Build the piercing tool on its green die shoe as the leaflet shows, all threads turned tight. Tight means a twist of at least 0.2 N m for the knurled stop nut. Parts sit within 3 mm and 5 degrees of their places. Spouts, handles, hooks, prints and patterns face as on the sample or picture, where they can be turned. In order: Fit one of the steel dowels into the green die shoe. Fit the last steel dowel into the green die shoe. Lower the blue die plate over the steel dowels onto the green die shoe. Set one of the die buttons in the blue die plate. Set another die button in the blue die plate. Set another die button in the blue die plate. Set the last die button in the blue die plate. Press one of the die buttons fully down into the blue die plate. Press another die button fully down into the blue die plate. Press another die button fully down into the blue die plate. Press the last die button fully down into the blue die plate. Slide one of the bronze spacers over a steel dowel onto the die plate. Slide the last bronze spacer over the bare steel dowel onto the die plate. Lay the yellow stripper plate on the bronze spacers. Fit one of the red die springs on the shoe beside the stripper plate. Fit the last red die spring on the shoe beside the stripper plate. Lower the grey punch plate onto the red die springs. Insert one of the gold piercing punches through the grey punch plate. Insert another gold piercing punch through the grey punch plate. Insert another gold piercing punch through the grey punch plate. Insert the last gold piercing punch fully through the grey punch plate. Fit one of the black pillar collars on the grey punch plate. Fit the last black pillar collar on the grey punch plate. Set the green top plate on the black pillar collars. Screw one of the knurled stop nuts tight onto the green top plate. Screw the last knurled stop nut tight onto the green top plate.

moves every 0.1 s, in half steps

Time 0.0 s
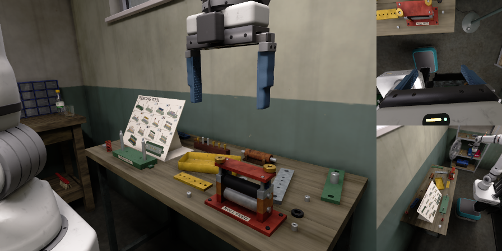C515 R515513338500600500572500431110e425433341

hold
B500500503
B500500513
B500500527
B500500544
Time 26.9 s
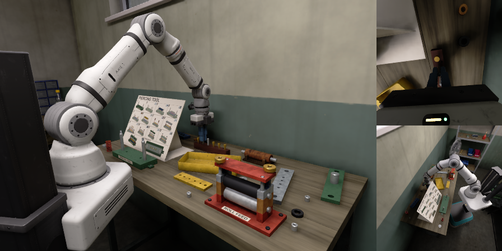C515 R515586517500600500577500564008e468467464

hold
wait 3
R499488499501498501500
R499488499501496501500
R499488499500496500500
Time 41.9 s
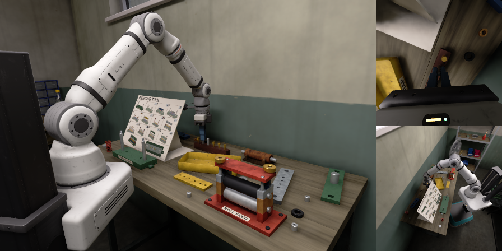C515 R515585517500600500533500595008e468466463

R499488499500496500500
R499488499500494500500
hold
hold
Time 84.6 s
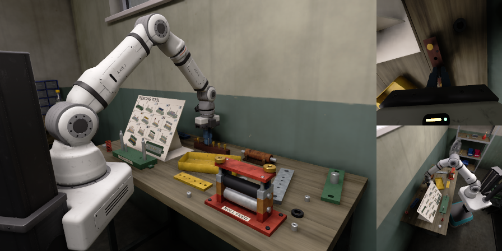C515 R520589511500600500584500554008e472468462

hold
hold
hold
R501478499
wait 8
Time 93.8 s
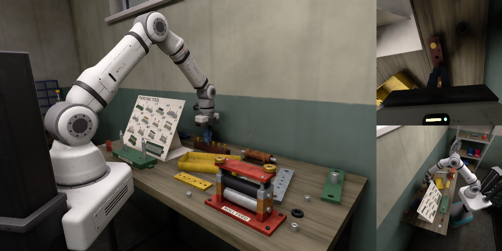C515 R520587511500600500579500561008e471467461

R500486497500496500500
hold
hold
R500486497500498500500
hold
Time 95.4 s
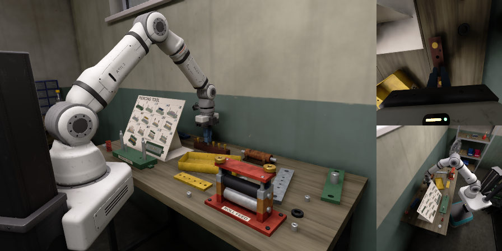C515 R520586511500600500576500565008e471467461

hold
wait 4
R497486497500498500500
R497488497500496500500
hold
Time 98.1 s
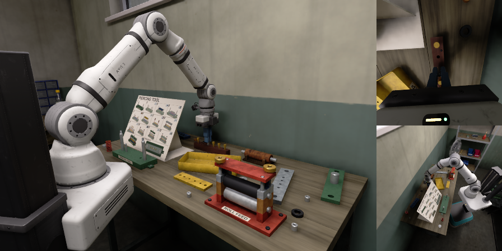C515 R520586511500600501572500569008e471466461

R499486499499496499500
R499486499500496500500
R499486499500496500500
R499486499500496500500
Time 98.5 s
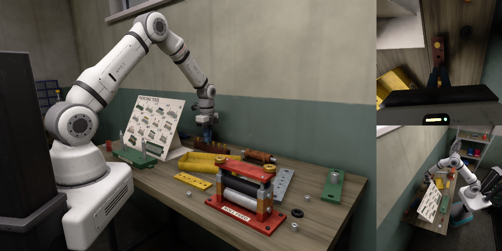C515 R520586511500600500570500571008e471466461

hold
R499486499500498500500
hold
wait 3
R499486499500498500500
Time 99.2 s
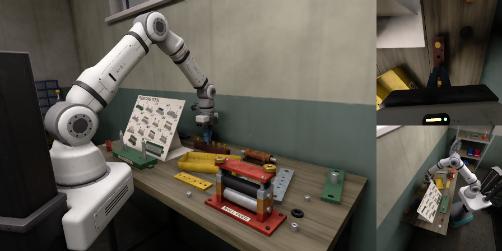C515 R520586511500600500569500572008e471466461

R499486499500496500500
hold
R499486499500496500500
R499488499500496500500
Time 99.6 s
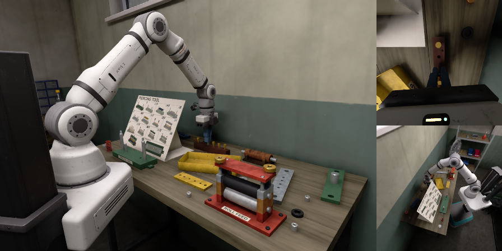C515 R520586511500600500568500574008e471466461

R499488499500496500500
hold
hold
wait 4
R499486499500498500500
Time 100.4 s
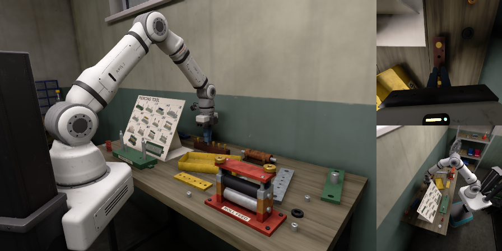C515 R520586511500600500567500574008e471466461

R499486499500496500500
hold
R499486499500496500500
hold
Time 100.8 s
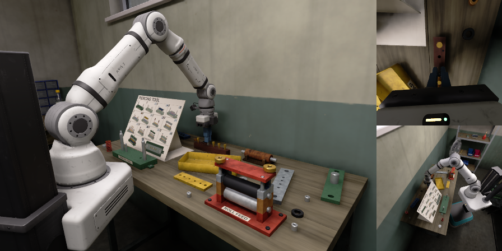C515 R520586511500600500565500576008e471466461

hold
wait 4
R500486497500498500500
hold
R500486497500496500500
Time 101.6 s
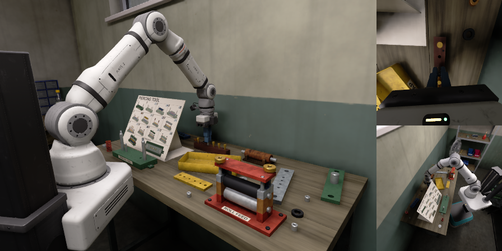C515 R520586511500600500564500576008e471466461

hold
hold
R500484497500498500500
hold
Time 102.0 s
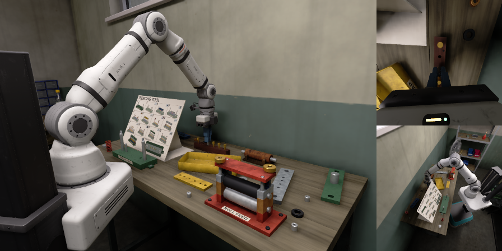C515 R520586511500600500563500577008e471466461

hold
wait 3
R499484499500498500500
hold
R499486499500498500500
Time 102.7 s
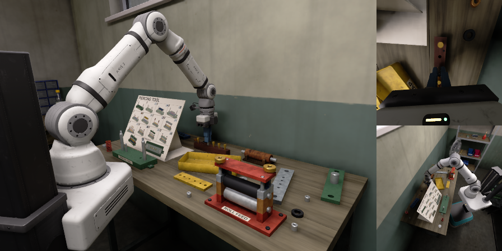C515 R520586511500600500563500578008e471466461

hold
R499486499500496500500
hold
hold
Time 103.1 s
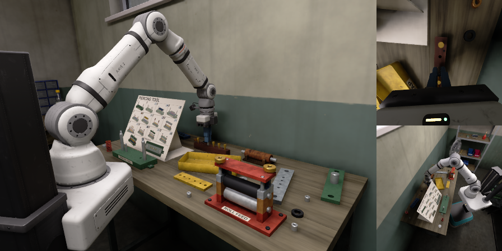C515 R520586511500600500561500579008e471466461

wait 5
R499486499500498500500
R499486499500496500500
hold
R499486499500498500500
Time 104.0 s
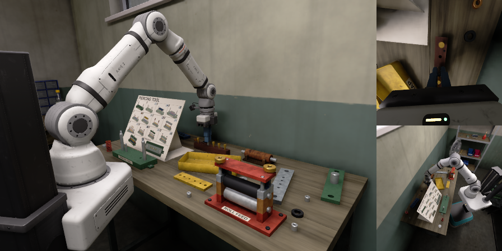C515 R520586511500600500560500580008e471466461

R499486499500498500500
hold
hold
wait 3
R500486497500498500500
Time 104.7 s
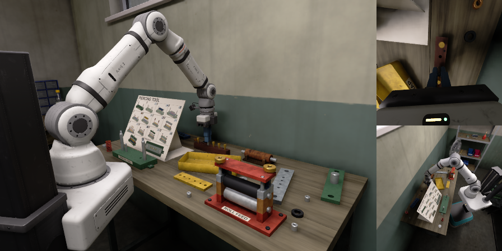C515 R520586511500600500559500580008e471466461

R500486497500496500500
hold
R500486497500496500500
hold
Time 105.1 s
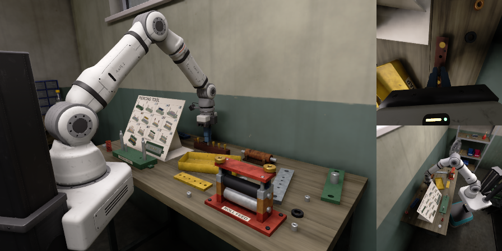C515 R520586511500600501557500582008e471466461

hold
R499488499500498500500
hold
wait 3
R500488497
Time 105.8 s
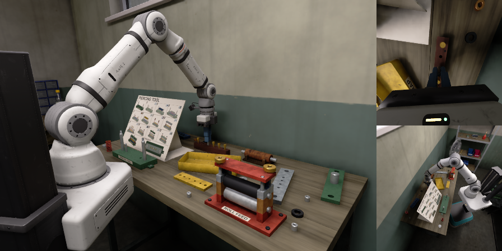C515 R520586511500600501557500582008e471466461

R500488497500496500500
hold
R500486497500496500500
hold
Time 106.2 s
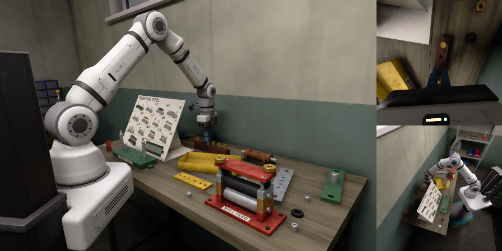C515 R520586511500600500555500584008e471466461

R500486497500496500500
hold
hold
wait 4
R499488499499498499500
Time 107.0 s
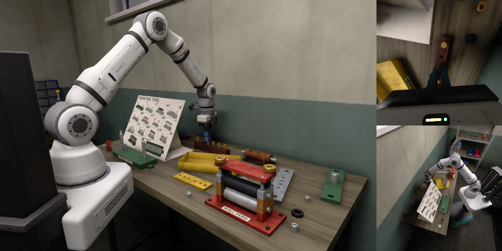C515 R520586511500600500554500584008e471466460

R499488499499496499500
R499488499500496500500
hold
R499488499500498500500
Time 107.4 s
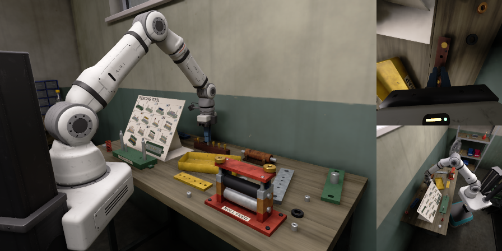C515 R520585511500600500552500585008e471466461

hold
hold
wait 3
R499486499500498500500
R499486499500496500500
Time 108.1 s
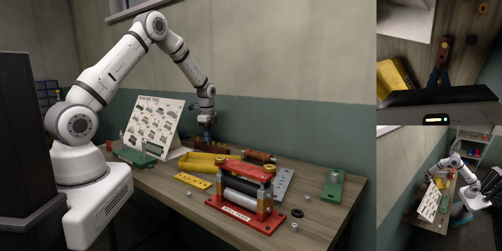C515 R520585511500600500551500586008e471466461

R499486499500496500500
R499486499500496500500
R499486499500496500500
R499486499500496500500
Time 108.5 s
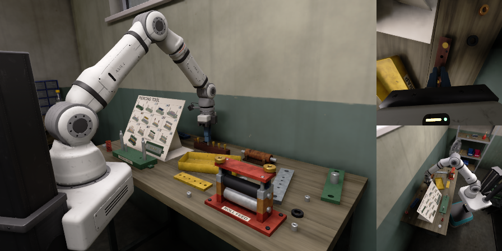C515 R520585511500600500549500587008e470466460

hold
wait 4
R499486499500498500500
hold
R499486499500496500500
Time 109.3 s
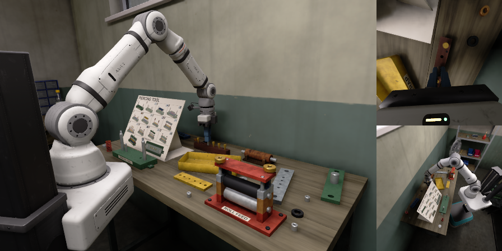C515 R520585511500600500548500588008e470466460

hold
hold
R499486499500498500500
hold
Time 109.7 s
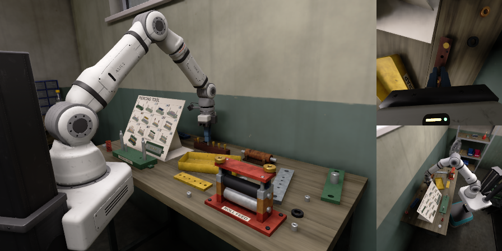C515 R520585511500600500546500589008e470466460

hold
R499486499500498500500
hold
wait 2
R500486497500496500500
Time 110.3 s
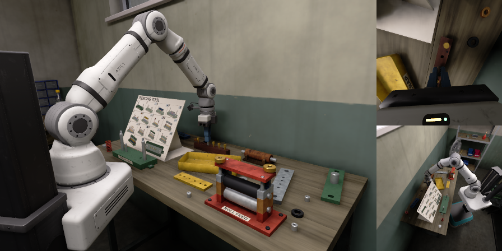C515 R520585511500600500546500589008e470466460

hold
R500486497500496500500
hold
R500488497499496499500
